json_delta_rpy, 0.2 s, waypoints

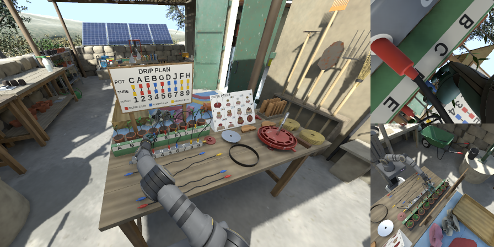R 746 93 947, 59 -80 -14, 80 60 -5, 7, tips 13 25 90, 15 51 91, 6 37 53. Base. Head -20 34. Camera 24 129 1514, 78 -28 -57, -34 -94 0

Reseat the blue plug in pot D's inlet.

{"arm": {"position": {"x": -28.5, "y": 30.5, "z": 8.2}, "rotation": {"roll": 0.6, "pitch": 0.3, "yaw": 0.5}, "grip": 0.15, "thumb": {"thumb_x": 1.0, "thumb_y": -2.0, "thumb_z": 1.0}, "index": {"index_x": -0.9, "index_y": 6.1, "index_z": 0.2}, "middle": {"middle_x": 0.0, "middle_y": -2.0, "middle_z": 6.0}}}
